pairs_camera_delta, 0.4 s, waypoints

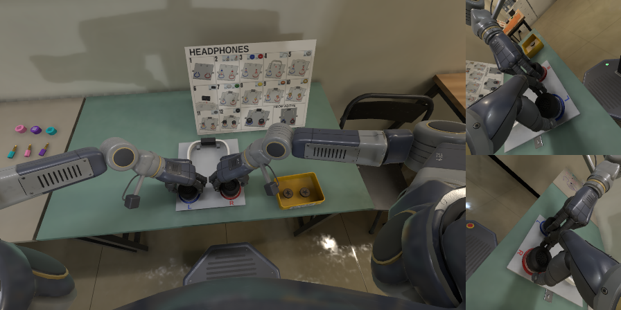R -7 93 647, 0 50 87, -100 8 -5, 61, tips 14 9 125, 25 85 126, 6 85 125, -10 43 57, -22 41 52. L -139 105 639, 0 50 87, -100 8 -5, 61, tips 16 -7 125, 24 -83 126, 6 -83 125, -10 -43 56, -22 -41 51. Base. Head -5 60. Camera 1456, 0 -50 -87

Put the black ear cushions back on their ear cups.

R: position x=+1 y=-9 z=-16 rotation rx=+0.0 ry=-0.2 rz=+0.1 grip=+1 thumb thumb_x=+0 thumb_y=-1 thumb_z=+0 index index_x=-1 index_y=+0 index_z=+0 middle middle_x=+0 middle_y=+2 middle_z=+0 ring ring_x=+0 ring_y=-1 ring_z=+7 little little_x=+0 little_y=-2 little_z=+5 | L: position x=+0 y=-9 z=-15 grip=+1 thumb thumb_x=-1 thumb_y=-1 thumb_z=+0 index index_x=-1 index_y=-3 index_z=+0 middle middle_x=+1 middle_y=-2 middle_z=+0 ring ring_x=+0 ring_y=+2 ring_z=+6 little little_x=+0 little_y=+1 little_z=+6 | base forward=+0 left=+0 turn_left=+0.0 | head pan=+0.2 tilt=-1.0
